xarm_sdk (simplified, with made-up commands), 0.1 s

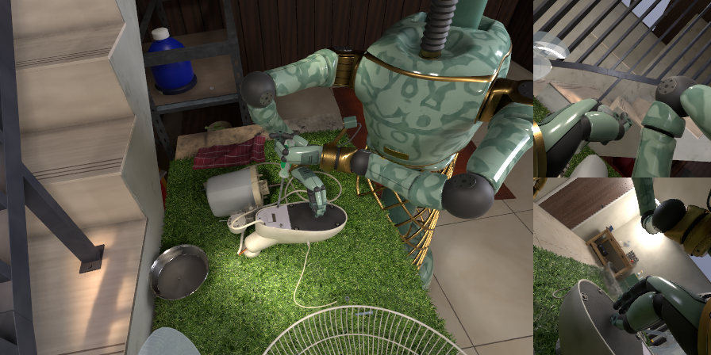R 286 -112 101, 37 35 -86, 37 79 48, 6, tips 12 31 103, 18 50 105, 4 50 105. L 288 -224 295, -24 -97 7, -97 23 -7, 0, tips 30 -57 88, 15 -31 53, 5 -31 50. Camera 730 144 740, -52 -48 -71, -60 79 -10
right.set_servo_cartesian([286.2, -112.1, 100.6, 150.7, 9.1, 149.9])
right.set_gripper_position(60)
right.move_thumb(12.3, 31.4, 103.5)
right.move_index(17.7, 49.5, 105.1)
right.move_middle(3.6, 49.9, 105.2)
left.set_servo_cartesian([288.0, -224.3, 295.4, -46.0, -84.6, 122.5])
left.set_gripper_position(0)
left.move_thumb(29.9, -57.0, 87.7)
left.move_index(15.4, -31.1, 52.6)
left.move_middle(4.6, -31.3, 50.4)

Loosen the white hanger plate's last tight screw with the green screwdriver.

right.set_servo_cartesian([287.2, -112.7, 94.3, 151.0, 9.0, 149.9])
right.set_gripper_position(310)
right.move_thumb(13.2, 7.4, 106.5)
right.move_index(17.7, 48.7, 105.0)
right.move_middle(3.6, 50.1, 105.3)
left.set_servo_cartesian([310.5, -229.1, 293.9, 1.8, -82.7, 97.0])
left.move_thumb(28.1, -61.2, 84.9)
left.move_index(16.3, -34.4, 48.8)
left.move_middle(4.6, -34.0, 47.1)
